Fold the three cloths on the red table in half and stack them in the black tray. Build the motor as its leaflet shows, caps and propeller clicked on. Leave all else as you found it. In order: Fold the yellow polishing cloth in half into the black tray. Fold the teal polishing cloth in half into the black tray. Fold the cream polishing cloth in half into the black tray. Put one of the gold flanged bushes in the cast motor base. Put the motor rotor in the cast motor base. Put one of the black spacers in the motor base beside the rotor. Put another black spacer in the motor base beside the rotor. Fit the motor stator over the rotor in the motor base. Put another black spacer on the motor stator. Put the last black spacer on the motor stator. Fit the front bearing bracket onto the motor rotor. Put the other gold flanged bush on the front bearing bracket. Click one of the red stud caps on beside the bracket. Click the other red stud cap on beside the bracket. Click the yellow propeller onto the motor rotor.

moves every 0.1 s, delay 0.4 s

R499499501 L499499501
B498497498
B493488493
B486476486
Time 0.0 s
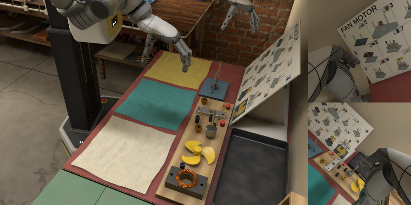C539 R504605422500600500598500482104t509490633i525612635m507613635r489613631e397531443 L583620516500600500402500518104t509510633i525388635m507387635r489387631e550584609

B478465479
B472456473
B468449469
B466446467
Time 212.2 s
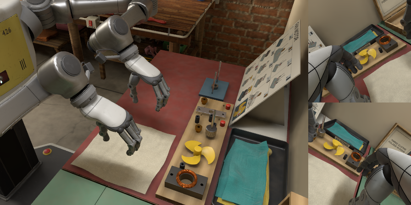C539 R473638374505600506592497461064t512511634i525591636m506590635r489591632e398590306 L490638414500600492408503539064t512489634i525409635m506409636r489409632e486593515

R497524501 L497524501
R498517500 L498516501
R498508500 L499507501
hold
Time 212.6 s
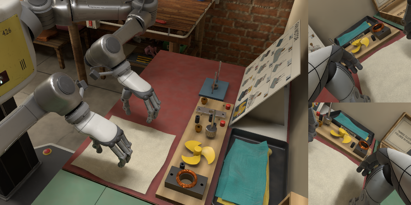C539 R467653377505600506592498461064t512511634i525591636m506590635r489591632e398600305 L484653416500600492408503539064t512489634i525409635m506409636r489409632e486603516

R499499501 L499500500
hold
hold
hold
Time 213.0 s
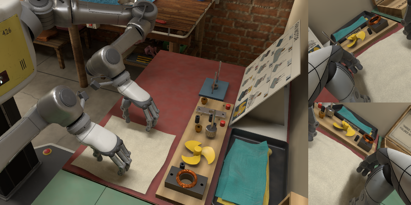C539 R466661377505600506592498461064t512511634i525591636m506590635r489591632e397606306 L483661417500600493408503539064t512489634i525409635m506409636r489409632e485608516

R499504500 L499504500
R499509500 L500509500
R499511500 L500511500
R500510500 L500510500
R500508501 L499508501
R499507501 L499507501
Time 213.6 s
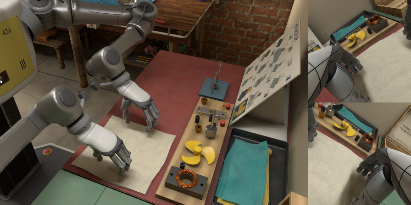C539 R466661377505600506592498461064t512511634i525591636m506590635r489591632e397606306 L483661416500600492408503539064t512489634i525409635m506409636r489409632e485609516

R499505501 L499505501
R499504500 L499504500
R499502500 L500503500
R499503500t500501500
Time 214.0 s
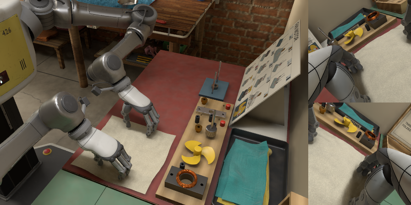C539 R467666377505600506592498461064t512511634i525591636m506590635r489591632e397610306 L484666416500600493408503539064t512489634i525409635m506409636r489409632e484612516

hold
Rr500498500 Lt500498500i500501500m500501500r500503500
Rt501514499i499493500m500496500r500494500 Lt501488499i499506500m500503499r500506500
Rt502527496i499485499m500492499 L499503500t501479497i499511499m500506499
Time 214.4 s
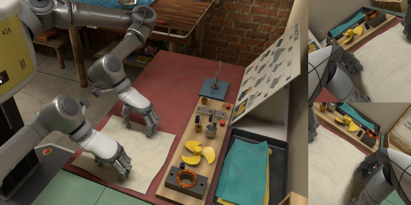C539 R466668377505600506592498461064t512511634i525591636m506590635r489591632e397611306 L484668416500600493408502539064t512489634i525409635m506409636r489409632e484613516

Rt503538492i499480497m500488498 Lt502471496i499514499m500508499
Rt503533492i499483497m500487498r500495500 Lt503467493i499515498m500509499r500504500
Rt497485503i501507501m500498501r500499500 Lt501479496i500509499m500508499r500506500
R498501501t495471505i501516502m500503501r500503500 Lt497516503i501493501m500501501r500502500
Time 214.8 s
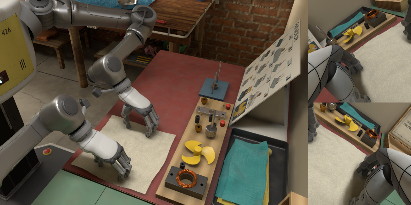C539 R466668377504600506592498461060t512513634i525587636m506590635r489587632e397611306 L483668417499600493408502539061t512488634i525413635m506411635r489413632e484613516

Rt495472505m500505502 Lt495527505i501486502m500495502r500496500
Rt497483501m500506501 Lm500494502
Rt498486501 Lt497516501i500494500m500494501
R500500500500500500500t498486501m500505501 L500500500500500500500t497515501m500495501
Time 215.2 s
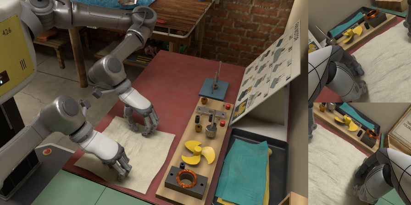C539 R467668377505600505592497461029t516534632i524576635m507583634r489583632e397611306 L484668416500600493408503539019t518458629i524428634m506418634r489418632e484614516

Rt498486501 Lt497515501m500495501
Rt498487500 Lt498514501
Rt498489500 Lt498513500
Lt498512500
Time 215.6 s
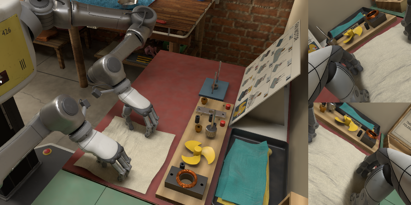C539 R467668377505600506592497461049t514521633i525587635m507586635r489587632e397611306 L484668416500600492408503539047t514477633i525414635m506414635r489413632e484614516

Lt498511500
Rt499496500m499500500 Lm500499500
R498501501t499497500 L498502501t500501500i500501500m500501499r500501500
R497503501t500498500m499499499 L497504502t501490499i500506500m500503499r500504500
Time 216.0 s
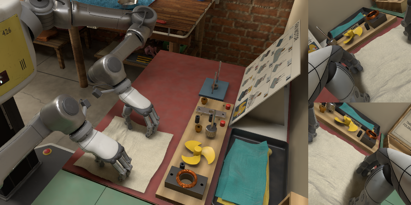C539 R467668377505600506592497461061t512511634i525587635m507589636r489587632e397611306 L484668416500600492408503539057t513485634i525413635m506411636r489413632e484614516

R497504501t500499500 L497505502t502478497i499511499m500506499r500505500
Rm500498499 Lt503467493i499518497m500510498
Rt500498500m501499500 Lt503468493i499515497m500510498r500504500
R500504500 Lt501483496i500508499m500509499r500506500
Rt500499501 Lt496523505i501486503m500498502r500498500
Rt500500501 Lt495529506i501483503m500495503r500494500
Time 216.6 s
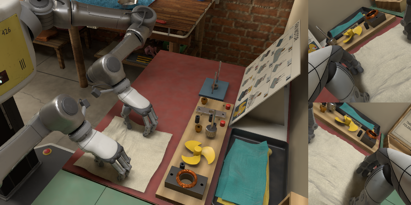C539 R466668377505600506592497461058t512513634i525587635m506588635r489587632e397611306 L483668417499600493408502539046t514480633i524422635m506415635r489417632e484614516

Rt500501501 Lm500494502
Lt497517502m500493502
Rt500501500 Lt497516502m500493502
R500500500500500500500 L500500500500500500500t497518502i500499500m500493502
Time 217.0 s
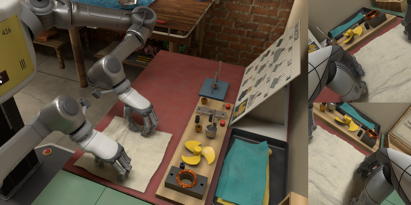C539 R467668377504600506592498461059t512512634i525587635m506587635r489587632e397611306 L484668416501600492408504539028t516466632i524425635m507420634r489420632e484614516

Rt500502500 Lt497519502
Lt497518501m500495501
Lt497516500
Rt500503500 Lt498515500m500500499
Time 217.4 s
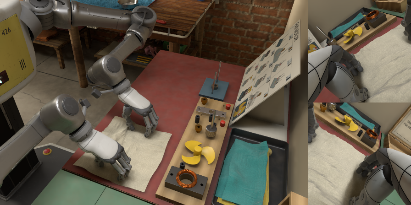C539 R466668377504600506592499461058t512513634i525587635m507587635r489587632e397611306 L484668416501600492408504539041t515474633i525416635m506417635r489415632e484614516

Lm500502499
Lm500503499
Rt501503500
R499499501i500501500m500501500r500501500 L498501502t499508500m500502500
